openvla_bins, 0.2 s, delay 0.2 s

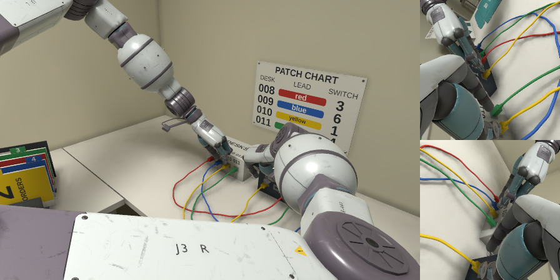R 170 120 932, 23 65 72, -72 -38 58, 9, tips 21 37 153, 23 78 155, 9 55 93. L 39 64 1041, 34 71 62, -72 -23 65, 8, tips 21 -38 153, 23 -79 155, 9 -55 93. Base. Camera 611, 1 -90 -44

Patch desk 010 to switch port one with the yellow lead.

125 125 120 128 128 128 38 128 123 128 127 133 128 128 128 128 122 124 122 128 128 128 39 128 135 128 128 123 128 128 128 128 128 128 128
